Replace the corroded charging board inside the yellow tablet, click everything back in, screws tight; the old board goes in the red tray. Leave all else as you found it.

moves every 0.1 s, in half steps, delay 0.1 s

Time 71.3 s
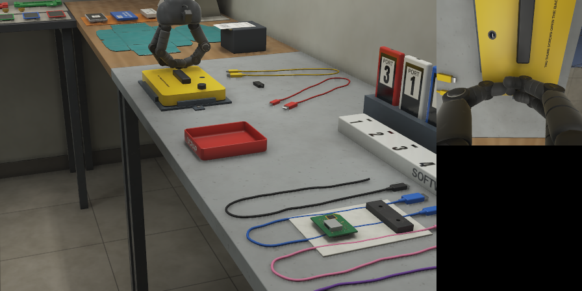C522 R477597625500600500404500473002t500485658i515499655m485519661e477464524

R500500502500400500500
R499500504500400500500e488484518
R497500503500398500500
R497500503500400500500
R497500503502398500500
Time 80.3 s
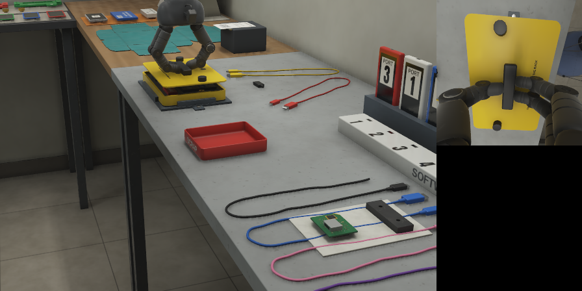C522 R480592601500600500405500468016t500480658i515518660m485518660e482474497

R547488441e489500444
R559494428e484500437
R565498417e479498431
R571494412e480500429
R571496408e471486440
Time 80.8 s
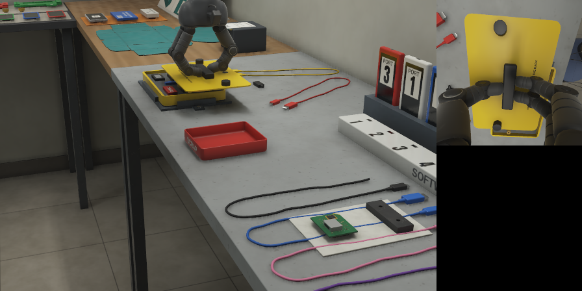C522 R495591584499600501405500468016t500480658i515518660m485518660e478473481

R577496403e468482445
R579494402e474494444
R582494400e481508444
R582496400e483506453
R582496400e483502461
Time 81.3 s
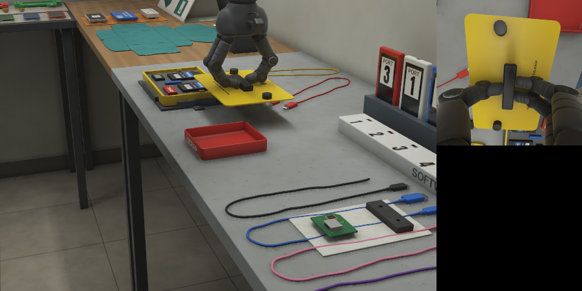C522 R516591559499600501405500468016t500480658i515518660m485518660e471472464

R576494405e485498470
R571496412e487500478
R564502421e493504486
R555512433e502510492
R538528454e512518495
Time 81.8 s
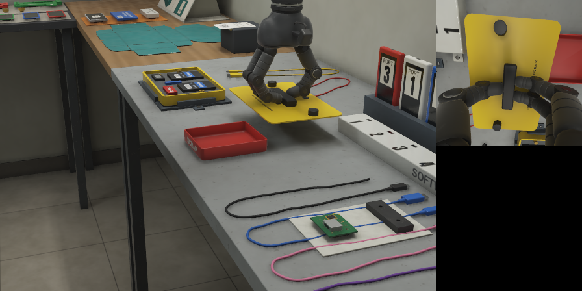C522 R534592536499600501405500468016t500480658i515518660m485518660e466472455

R518546476e519528498
R504550491
R497542497
R496528499
R496518499
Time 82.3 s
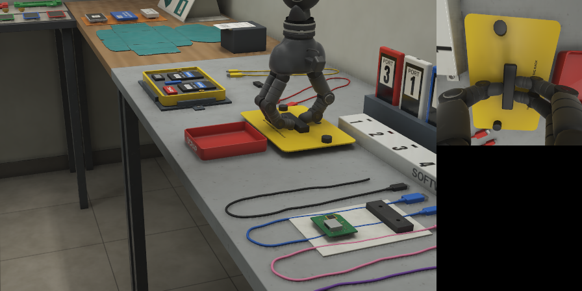C522 R539603531500600500405500468016t500480658i515518660m485518660e469477454

R498508500
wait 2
R498500500t500513493i500487494m500487494
Rt500506497i500494498m500494498
Rt500499500i500500501m500500501
Rt500498500i500502500m500502500
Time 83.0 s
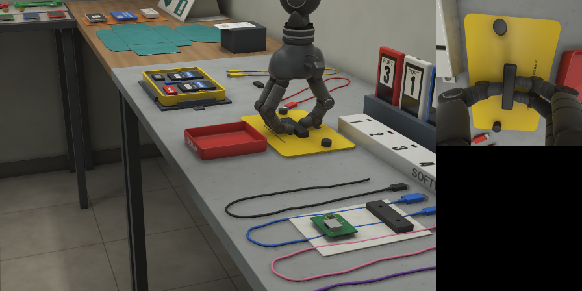C522 R539605531500600500405500468017t500479658i515518660m485518660e470478454

Rt500498500i500503500m500503500
Rt500497500i500504500m500504500
Rt500490501i500512500m500512500
Rt500481505i500521504m500521504
Rt500481506i500522505m500522505
R496500499t500483506i500518505m500519505
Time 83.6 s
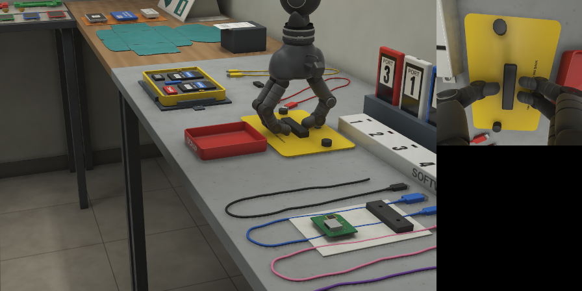C522 R539605531500600500405500468037t500469658i515529660m485529660e470478454

Rt500488504i500512503m500513503
Ri500508503m500508503
Ri500505502m500504502
R496496499t500496502i500502502m500502502
R496482499t500497502i500500502m500500502
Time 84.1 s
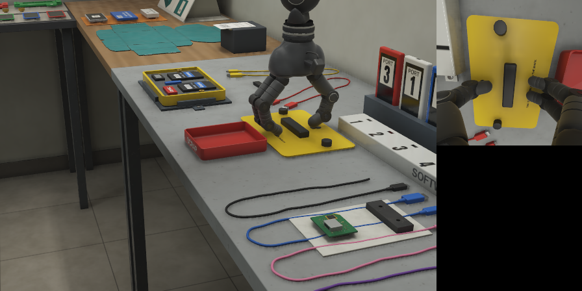C522 R539604531500600500405500468065t500457662i515544664m485544664e470478454

R496456501500496500500t500498502i500497501m500496501
R493430504500488500500t500504499i500493499m500493499
R473426528500470500500t500507498i500493498m500493498
R450444556500452500500t500506499
R431470580500440500500
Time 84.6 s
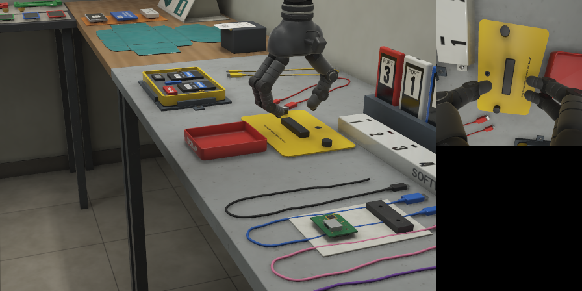C522 R538594532501600500407500462062t500456664i515541665m485541665e466471455

R423488590501434502500
R419496596501432502500m500499500
R417496597501432502500t500501499
R415498597502434500500
R417498595502434500500e510480562
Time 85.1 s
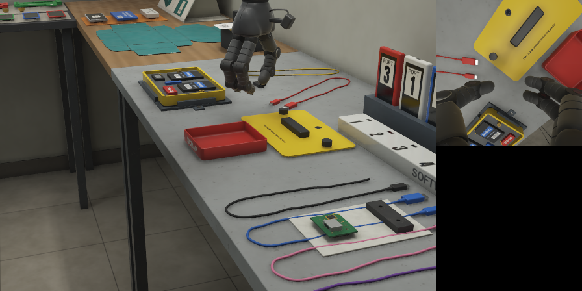C522 R520589554500600499442500418054t500461663i515538664m485537664e466463467

R423496590501438502500e507478565
R426496587501442502500e507480565
R435496575503448503500e505486555
R441496566503452503500
R449498560504458501500
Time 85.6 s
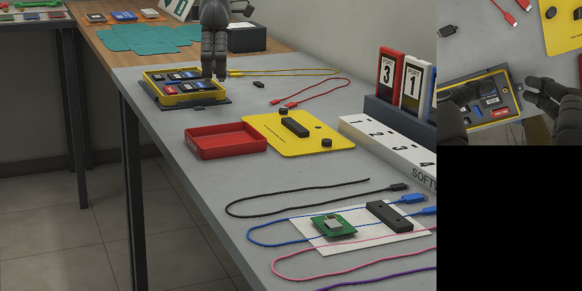C522 R500589578501600499494499400053t500462662i515538664m485537664e467456485

R454500553502464500500
R469510536502472500500
R483520521502478500500
R492524506501486502500
R496518501
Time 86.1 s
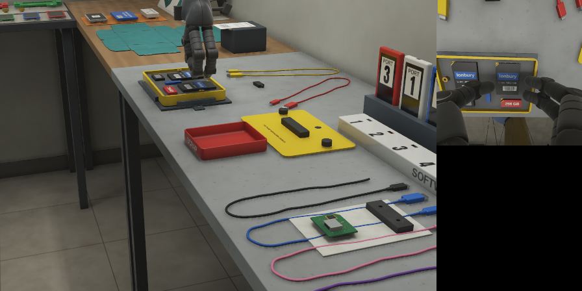C522 R489592592501600499529499404053t500462662i515538664m485537664e467453496

R496508499502500500500
R496500499
hold
hold
hold
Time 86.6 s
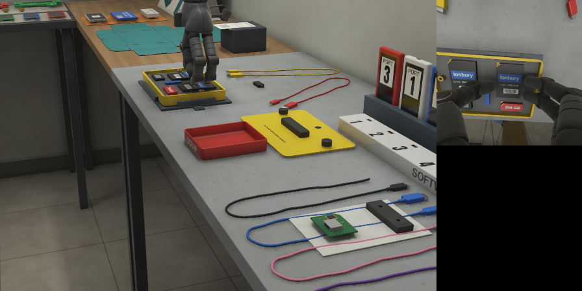C522 R488595592500600500532500405053t500462662i515538664m485537664e468455497

R498506500
R499512498
R497516497
R496512499
R498510500
R498506500
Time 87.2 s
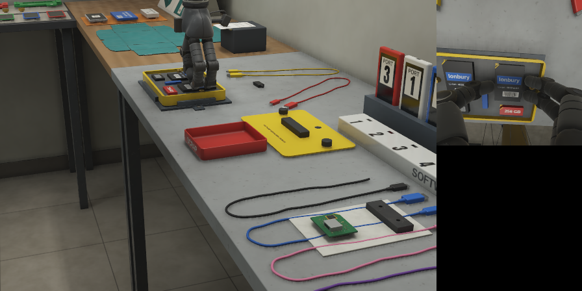C522 R488598592500600500532500405053t500462662i515538664m485537664e470456497

R496504499
R496500499
hold
hold
R498500500t500499501
R498502500
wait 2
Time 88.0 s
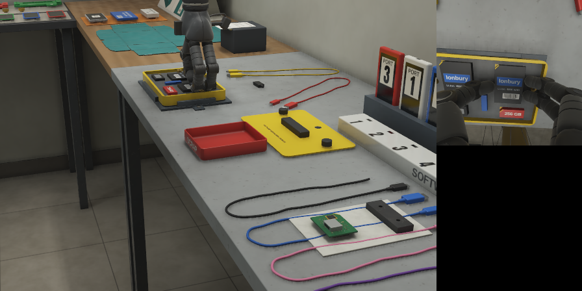C522 R488599592500600500532500405053t500462662i515537663m485537664e470457498

Ri500499501
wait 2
Rt500505497i500495497m500495497
R498500500
Rt500503498i500500499
R496496499t500502501i500498500m500499500
hold
Rt500503499i500497499m500498499
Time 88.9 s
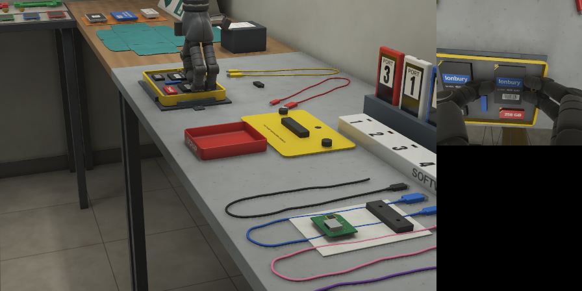C522 R489600592500600500532500405050t500463660i515536662m485535662e470457498

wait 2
Rt500503499
R498496500
hold
R498496500
hold
Ri500498499
R497496497t500502499
hold
R498496500t500503499m500498499
R498496500t500504497i500498498m500498498
hold
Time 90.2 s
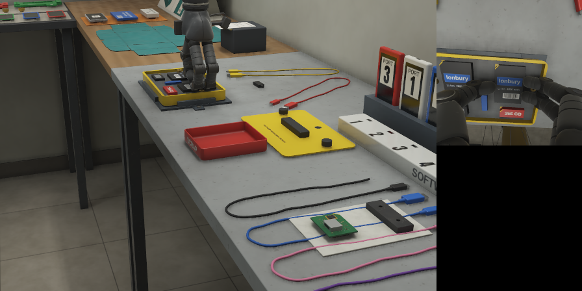C522 R488599592500600500532500405047t500464660i515534661m485533661e470457498

R498496500498500500500t500505497i500497499m500497499
R496494501m500496499
Rt500506498
R496494501499500498500t500506497i500496499m500495498
R496494501i500495499m500494498
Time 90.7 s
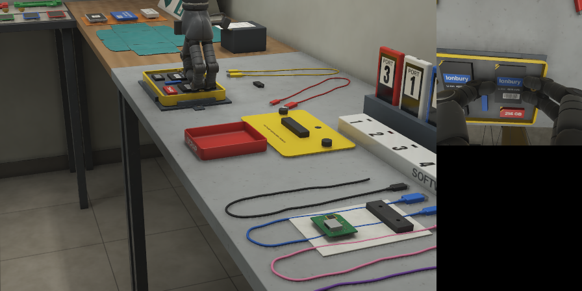C522 R488599592500600499531499405047t500465659i515534660m485534660e470456499

R498494501496500499500t500507497
R498494501i500494498m500493497
R498494501496500499500t500508497i500493498m500492497
hold
R498496501499500498500
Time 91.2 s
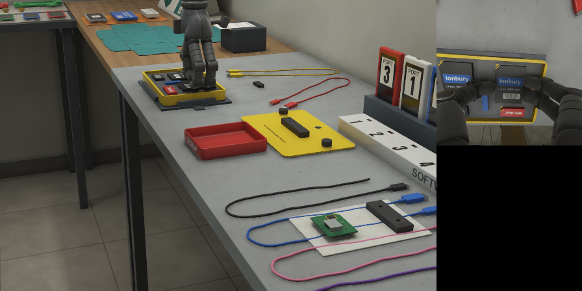C522 R488599592501600496531496405047t500465659i515534661m485534661e469455502

R498496500499500498500t500509496i500492497m500491496
R496496499
R496496501498500500500t500510496i500491497m500490496
R498496501498500500500
Rt500511496m500489495
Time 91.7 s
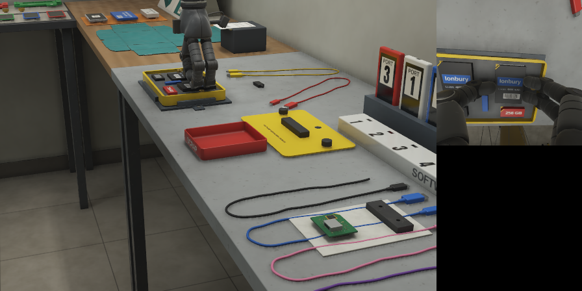C522 R488599592502600494531494405047t500465659i515534661m485534660e469454504

hold
hold
R498496500498500500500t500512495i500489497m500487495e510510502
Re515518499
R498496500498500500500t500513494i500489496m500487494e517522498
R498496501498500500500e517522498
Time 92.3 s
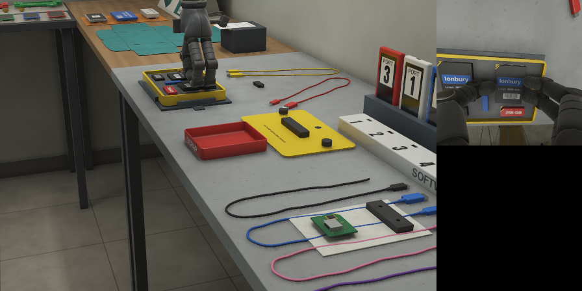C522 R488599592502600493531493405047t500465659i515534661m485534660e470455505

R496496501499500498500t500515494i500488496m500486494e513514505
R496496499499500498500e506506508
R498494500498500500500e502502509
Rt500516493i500487495m500484493e503504505
hold
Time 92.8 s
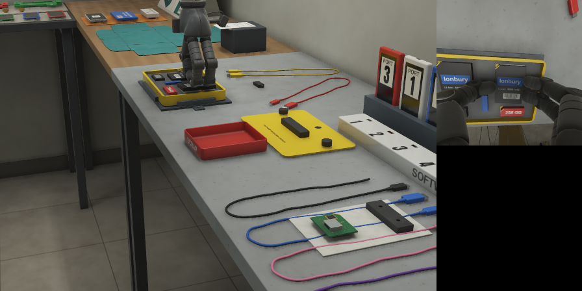C522 R488599592503600492531491405047t500465659i515534661m485534660e471456505

hold
R497496497506500501500t500517492i500486495m500483492
R497494495510500502500
R499492494512500503500t500518492i500485495
R499492496512500503500
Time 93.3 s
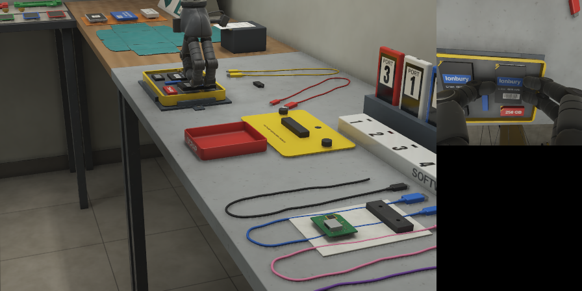C522 R488598592502600495531495405047t500465659i515534661m485534660e472458501

Rt500519491m500482491
hold
Rt500520490i500484494m500481491
hold
Rt500521490i500483494
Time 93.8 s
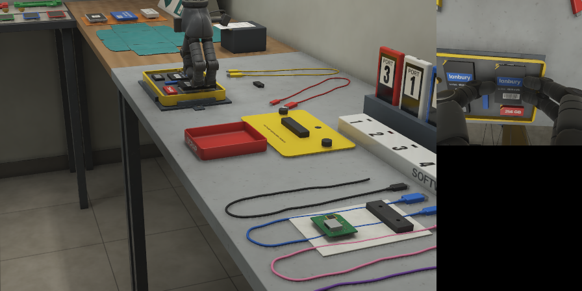C522 R488598592500600500532500405047t500465660i515534661m485534660e473461495

hold
R498492500t500522489i500482494m500480490
R498480500
R502466499t500521490i500484494m500481491
R525462500t500520490
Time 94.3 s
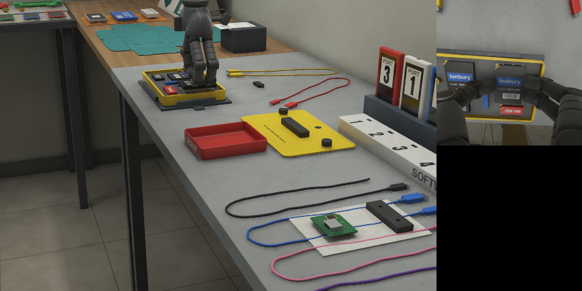C522 R489597592500600500531500405046t500465660i515534661m485534660e472460494

R555468501t500520491i500485495m500482491
R586482502
R602494504
R600502503500500500500t500519491
R586510502
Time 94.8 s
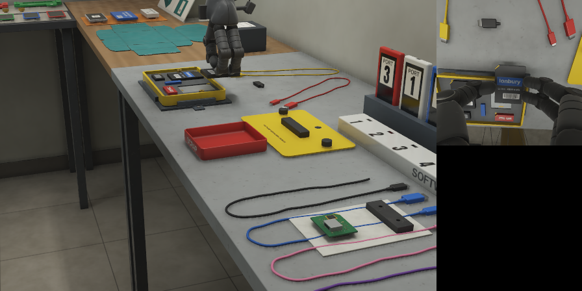C522 R502591592500600500532500405046t500465660i515534661m485534660e472459496

R558528499
R531544499i500486496
R511548498
R500540500
R496530499
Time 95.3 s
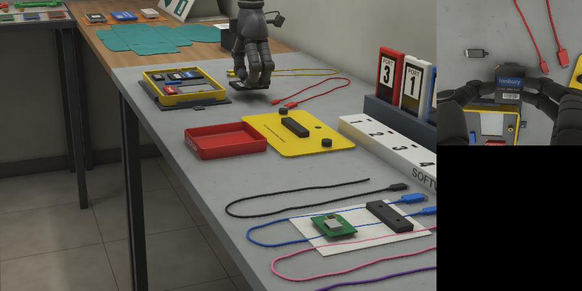C522 R519598593499600500532500405046t500465660i515534661m485533660e476464502

R496518499
hold
R498502500
R498502500
hold
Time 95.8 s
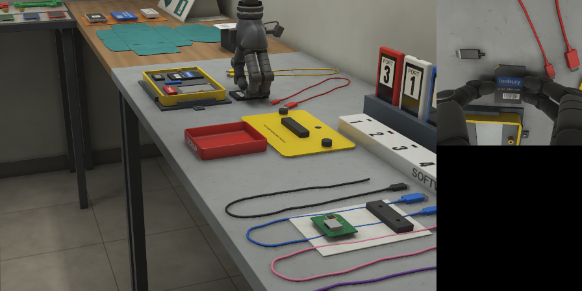C522 R519604593500600500532500405047t500465660i515534661m485533660e478466502

Rt500515494i500489497m500487494
Rt500505498i500496499m500495498
Rt500499501i500501500m500501500
Rt500498503i500502501m500502503
Rt500498504m500503503
hold
Ri500502501
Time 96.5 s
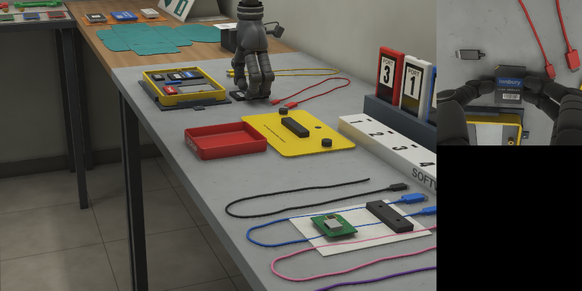C522 R520605593500600500532500405051t500462663i515535661m485536662e478466503

Ri500502501
R496494499t500500499i500501501
R496480499i500501501
R496462499500506500500t500501498
R493446502500530500500i500501502m500500501
R488438505500556500500t500499500
R476452513498576500500m500500501
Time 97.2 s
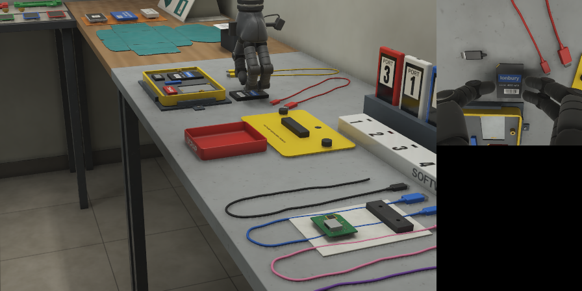C522 R519598593500600500523500403052t500463662i515537663m485537663e476464501

R467470519498586500500
R459484523498590500500i500499500
R458490523500590500500
R453494524500592500500
R453496524500590500500e519530505
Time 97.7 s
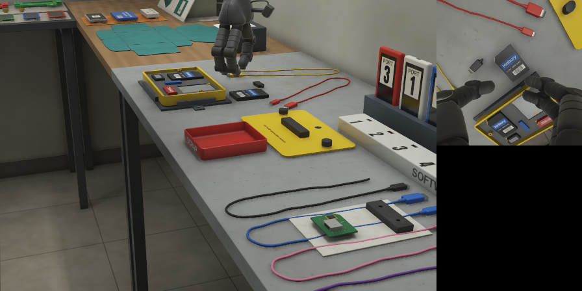C522 R512591597500600500457500410053t500462662i515538664m485537664e478466499

R455498524498588500500e526540504
R458498523500586500500e525540506
R458498523500588500500e518528511
R458496523500586500500
R456496522500586500500
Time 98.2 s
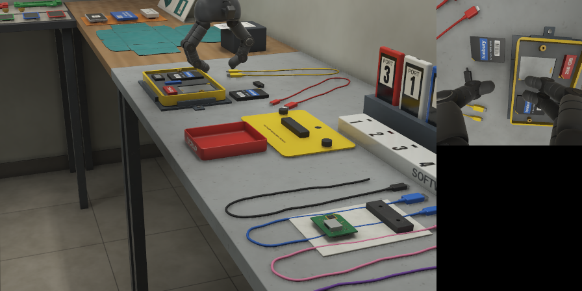C522 R500591604501600500403501477053t500462662i515537664m485537664e482473500

R456496522500586500500
R456498522500588502500
R458498523500588502500
R457496525500588500500
R458498523500586500500e510514519
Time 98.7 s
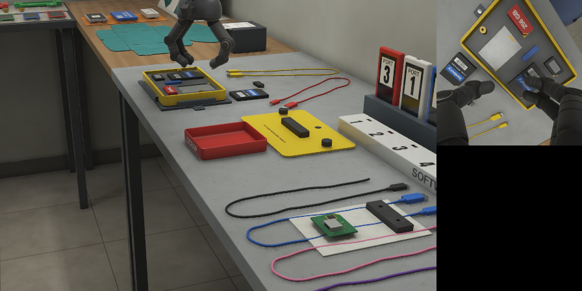C522 R489591610500600500415500553053t500462662i515537664m485537664e483475505

R460502519500584500500e512518517
R467508517500578500500e510518517
R479512509500550500500
R491514502
R496506499502502500500
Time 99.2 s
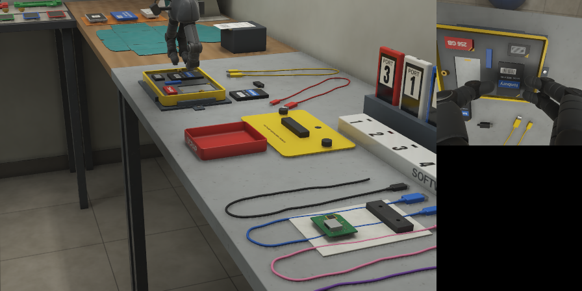C522 R481593615500600499467501594053t500462662i515537664m485537664e485477511

R496500499
R496498499
R498498500500500500500
hold
hold
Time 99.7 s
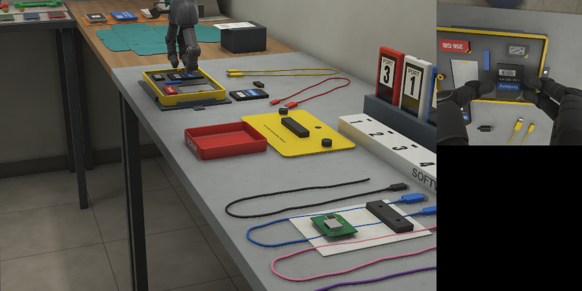C522 R481595615500600500468500595053t500462662i515537664m485537664e485478511

hold
R496504499
R496512499500502500500
R498516500
R498514501
R498510500
